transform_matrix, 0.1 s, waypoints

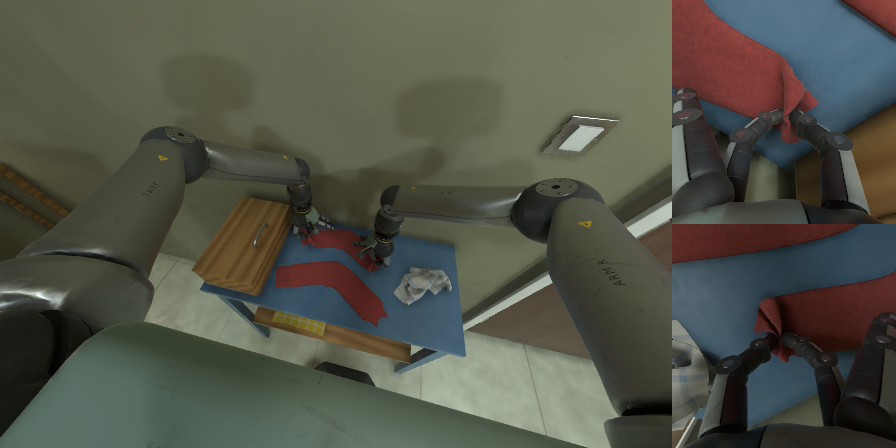R 546 -28 21, 2 2 -100, 63 78 3, 2, tips 0 -15 146, 23 98 133, 0 4 148, -23 98 133. L 595 240 21, 1 -2 -100, -65 76 -2, 0, tips 0 14 145, 23 -95 136, 0 -4 147, -23 -95 136. Base. Camera 129 19 727, 60 14 -79, 23 -97 0
right matrix: -0.779 0.626 0.021 0.546 0.627 0.779 0.024 -0.028 -0.002 0.032 -1.000 0.021; gripper: 0.002; thumb: 0.000 -0.015 0.146; index: 0.023 0.098 0.133; middle: 0.000 0.004 0.148; ring: -0.023 0.098 0.133
left matrix: -0.760 -0.649 0.009 0.595 -0.650 0.760 -0.015 0.240 0.004 -0.017 -1.000 0.021; gripper: 0.000; thumb: 0.000 0.014 0.145; index: 0.023 -0.095 0.136; middle: 0.000 -0.004 0.147; ring: -0.023 -0.095 0.136
base: 0.000 0.000 0.000

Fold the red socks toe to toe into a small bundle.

right matrix: -0.788 0.615 0.019 0.534 0.615 0.788 0.024 -0.027 0.000 0.031 -1.000 0.063; gripper: 0.000; thumb: 0.000 0.006 0.136; middle: 0.000 -0.025 0.129
left matrix: -0.760 -0.649 0.012 0.584 -0.649 0.760 -0.021 0.240 0.004 -0.023 -1.000 0.063; thumb: 0.000 -0.013 0.131; index: 0.023 -0.090 0.139; middle: 0.000 0.033 0.120; ring: -0.023 -0.090 0.139
